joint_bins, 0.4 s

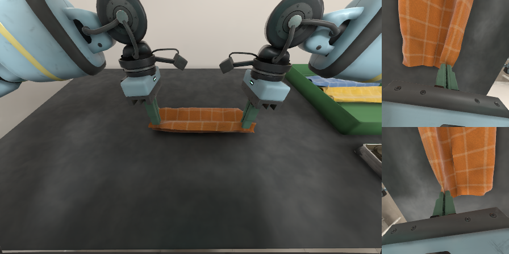R joints 143 37 -90 103 -66 96 -21, 485 -147 63, -17 8 -98, 98 -2 -17, 2. L joints 137 28 -82 97 -70 100 -19, 495 96 67, -17 -7 -98, -99 2 16, 2. Torso joints 218. Base. Head 0 49. Camera 250 0 313, 66 0 -75, 0 -100 0

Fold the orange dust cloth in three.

124 110 127 79 139 148 103 0 136 110 111 74 147 138 95 0 127 128 128 128 128 128
